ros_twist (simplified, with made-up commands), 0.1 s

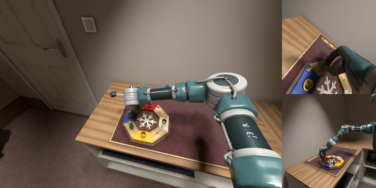R 587 49 90, 10 -4 -99, 98 -16 10, 7, tips 15 33 124, 23 52 125, 7 58 125, -10 43 56, -22 42 51. Base. Camera 136 3 610, 72 4 -70, 5 -100 0

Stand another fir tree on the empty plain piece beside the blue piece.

twist: {linear: {x: 0.001, y: -0.005, z: 0.010}, angular: {x: 0.00, y: 0.00, z: 0.00}}
gripper: {position: 0.000}
thumb: {thumb_x: 0.008, thumb_y: -0.041, thumb_z: 0.017}
index: {index_x: 0.000, index_y: 0.000, index_z: 0.000}
middle: {middle_x: -0.002, middle_y: 0.042, middle_z: 0.028}
ring: {ring_x: 0.000, ring_y: 0.000, ring_z: 0.000}
little: {little_x: 0.000, little_y: 0.000, little_z: 0.000}
cmd_vel: {linear: {x: 0.000, y: 0.000}, angular: {z: 0.00}}
